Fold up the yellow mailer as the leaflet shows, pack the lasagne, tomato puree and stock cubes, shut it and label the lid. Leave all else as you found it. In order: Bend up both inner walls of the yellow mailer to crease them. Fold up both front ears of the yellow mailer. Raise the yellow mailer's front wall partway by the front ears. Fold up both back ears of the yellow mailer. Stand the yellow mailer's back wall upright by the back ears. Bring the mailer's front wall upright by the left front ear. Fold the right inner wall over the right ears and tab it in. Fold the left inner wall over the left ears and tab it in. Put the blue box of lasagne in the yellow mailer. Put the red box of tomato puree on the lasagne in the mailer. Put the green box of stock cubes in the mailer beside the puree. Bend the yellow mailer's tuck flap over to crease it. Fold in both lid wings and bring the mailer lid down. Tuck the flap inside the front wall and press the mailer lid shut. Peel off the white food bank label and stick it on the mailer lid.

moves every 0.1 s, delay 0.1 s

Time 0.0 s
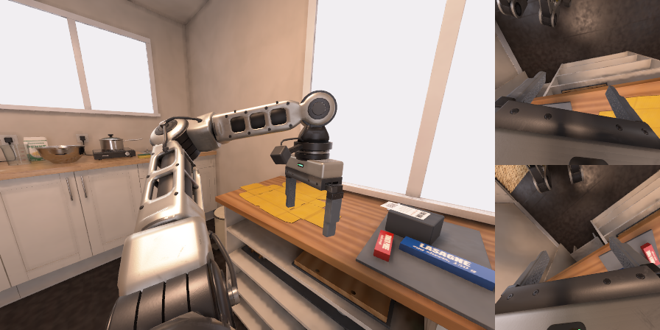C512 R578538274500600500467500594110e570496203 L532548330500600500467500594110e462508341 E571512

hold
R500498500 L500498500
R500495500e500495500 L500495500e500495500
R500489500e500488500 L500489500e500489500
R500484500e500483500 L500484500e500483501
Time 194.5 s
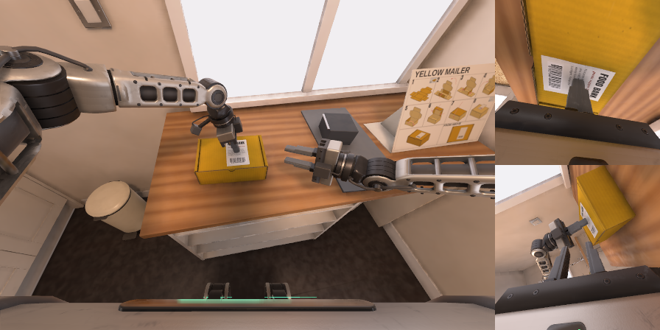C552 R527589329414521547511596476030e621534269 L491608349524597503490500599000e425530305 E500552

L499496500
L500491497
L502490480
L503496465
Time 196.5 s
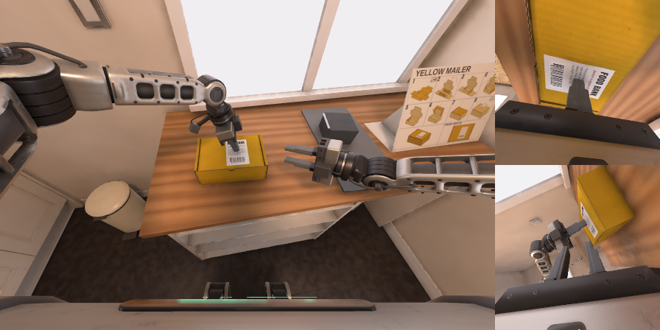C552 R527589329414521547511596476030e621534269 L490605349524597503490500599000e424529304 E500552

L498504524e515507503
L500511508e507508501
L500510500e502504500
L499503500
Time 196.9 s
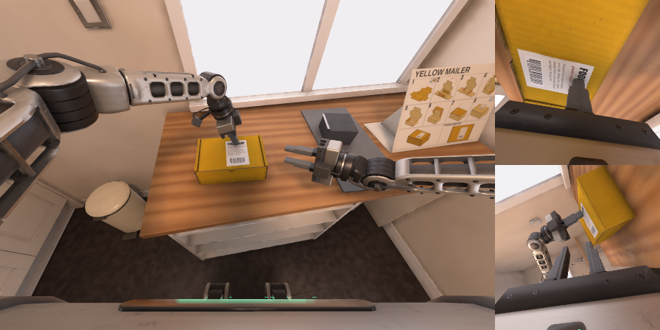C552 R527589329414521547511596476030e621534269 L490607357524597502490500599000e429533306 E500552

L499499500
L499495500
L500494500
hold
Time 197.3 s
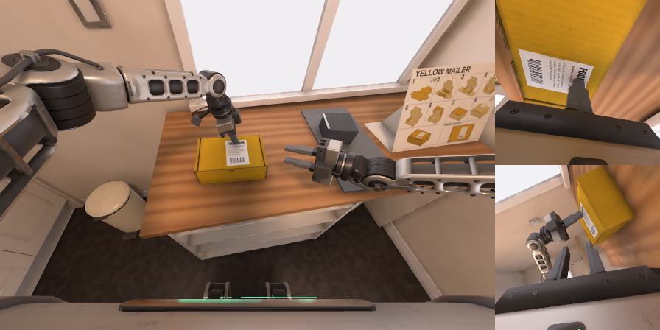C552 R527589329414521547511596476030e621534269 L489606357524597502490500599000e429532306 E500552

L500499500
hold
R503499501 L499497500
R518494507e505494491 L497482498
R534488513500500500513e509489483 L492466496500500500528
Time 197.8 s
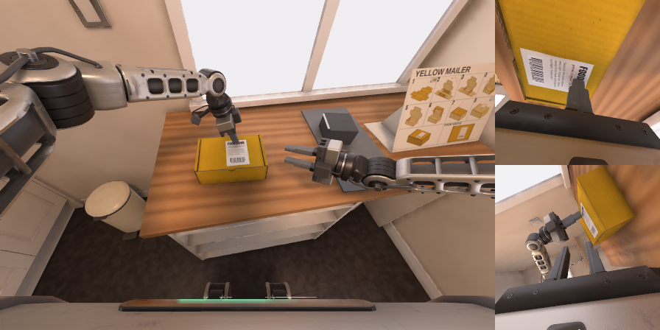C552 R527589329414521547511596476030e621534269 L489605357524597503490500599000e429531306 E500552

R541486515e509486484 L480465488
R541486515500500500512 L467473481499500500531
R540486516 L459479477
R541486516500500500513 L458480476500500500512
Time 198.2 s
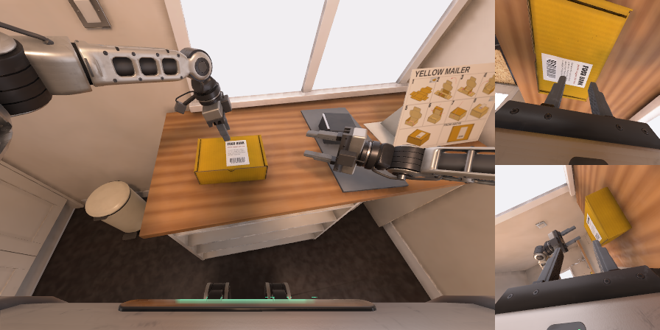C552 R544584335414521547511596476054e624528262 L481592353524597503490500599044e417523302 E500552

R542486516 L457481476e457488473
R538487514500500500512 L457481476500500500512e461488471
R523492509 L457481476e464491469
L460482478499500500512e468495469
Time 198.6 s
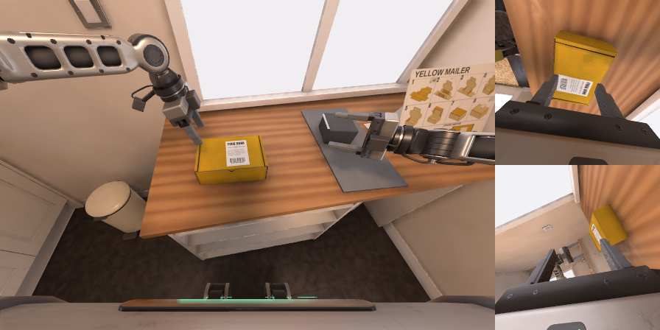C552 R561578342414521547511596476079e625524259 L462583342524597503489499599068e398518290 E500552

L476489486
R499500500
L500500500
hold
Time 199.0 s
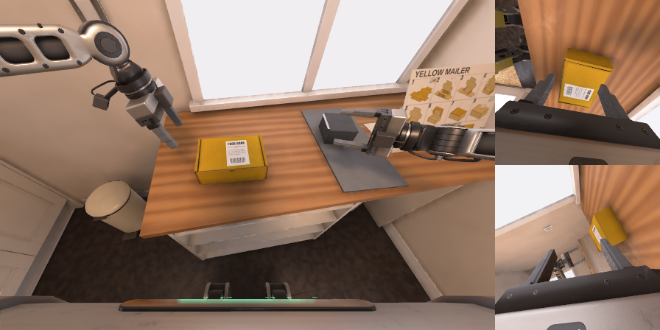C552 R563577343414521547511596476079e626524260 L452578336524597503489500599080e390516282 E500552

hold
hold
hold
hold
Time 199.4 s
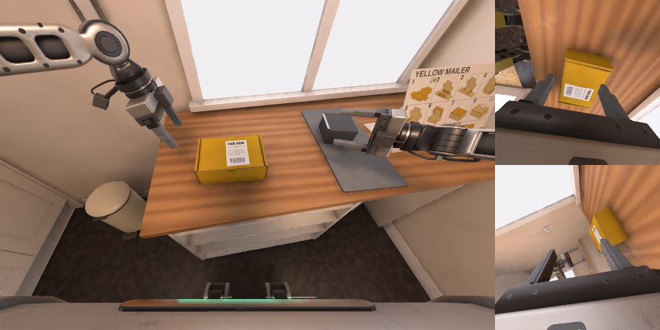C552 R563577343414521547511596476079e626524259 L451578336524597503489500599080e390516281 E500552

hold
hold
hold
hold
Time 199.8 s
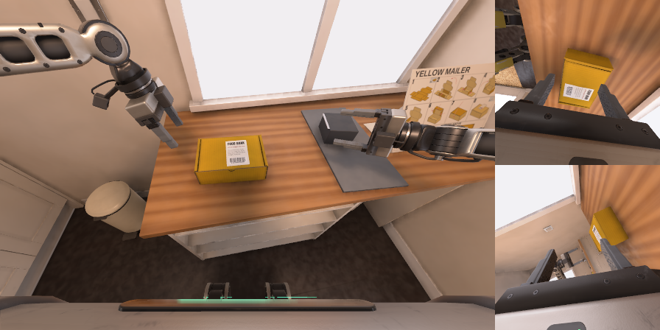C552 R563577343414521547511596476079e626524259 L451578336524597503489500599080e390516282 E500552

hold
hold
hold
hold
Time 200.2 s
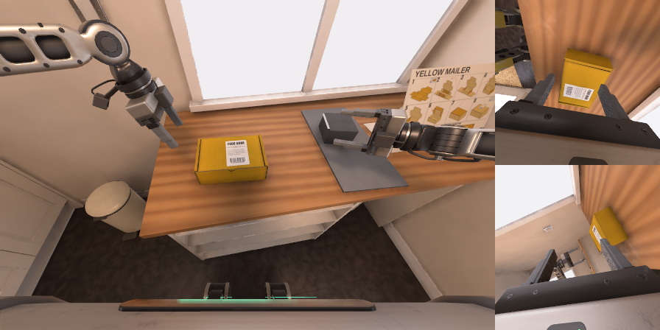C552 R563577343414521547511596476079e625524259 L451578336524597503489500599080e390516282 E500552

done
